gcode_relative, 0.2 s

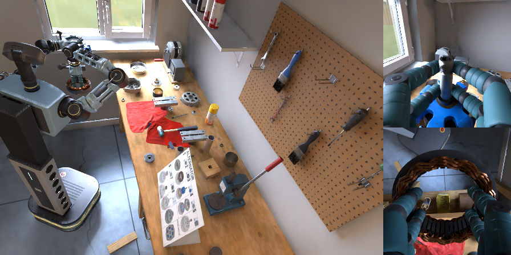R 316 -61 279, 0 0 -100, 82 57 0, 60, tips 17 -41 138, 19 35 138, -19 34 139, -19 -40 138. L 549 64 404, 82 -57 -1, -57 -82 1, 8, tips 18 11 130, 19 -13 131, -19 -14 131, -19 12 130. Base. Camera -656 -914 1281, 69 7 -72, 30 -94 19

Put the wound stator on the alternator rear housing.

T1 G91 G1 X-1.7 Y-0.2 Z0.4 A0.0 B0.0 C0.0 S111.7
T2 G91 G1 X-1.8 Y-0.2 Z0.8 A0.0 B0.0 C0.0 S0.0
M100 (base) 6.0 -2.2 0.1
